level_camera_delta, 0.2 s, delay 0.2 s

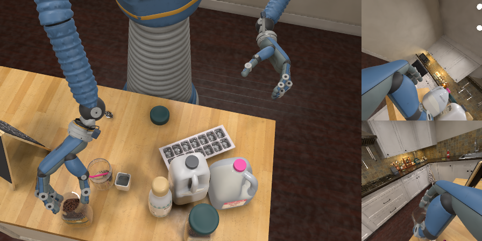R -310 1069 322, 20 71 -68, -96 1 -28, 66, tips 27 26 198, 37 117 201, 7 118 200, -22 109 194. L 385 1053 828, -59 14 -80, -80 2 60, 122, tips 26 -1 198, 37 -148 200, 7 -149 199, -22 -149 194. Camera 1246, 4 86 51, 100 -5 0

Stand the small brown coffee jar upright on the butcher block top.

R500500501500500500523t500488500i500519499m500515500r500525500 L500500500500500500501t500500500i500500500m500500500r500500500
